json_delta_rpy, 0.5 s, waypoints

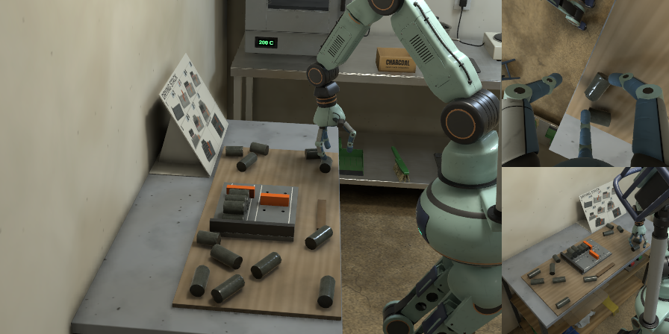R 308 -268 84, -20 2 -98, 97 -11 -20, 79, tips 0 -48 147, 41 24 147, -41 24 147. Base. Camera 374 1714 993, 9 -89 -44, -99 -10 2

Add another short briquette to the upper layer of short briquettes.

{"arm": {"position": {"x": 1.5, "y": -2.9, "z": -30.9}, "rotation": {"roll": -0.3, "pitch": 0.3, "yaw": 0.5}, "grip": 0.49, "thumb": {"thumb_x": 0.0, "thumb_y": 5.1, "thumb_z": 0.0}, "index": {"index_x": -4.1, "index_y": -2.1, "index_z": 0.0}, "middle": {"middle_x": 4.1, "middle_y": -2.1, "middle_z": 0.0}}}
